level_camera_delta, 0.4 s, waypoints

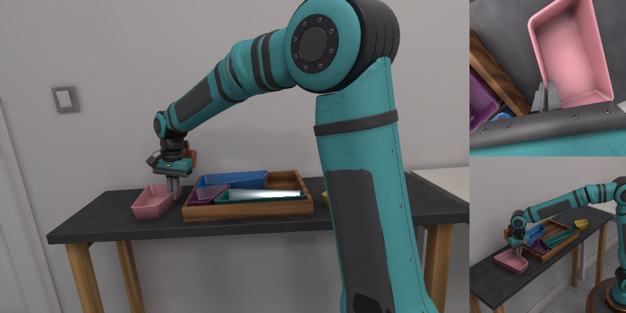R -223 318 823, -13 99 4, -96 -13 25, 4. Camera 348, -2 25 97, 100 9 0

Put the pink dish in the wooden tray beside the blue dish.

R501494500500500500496
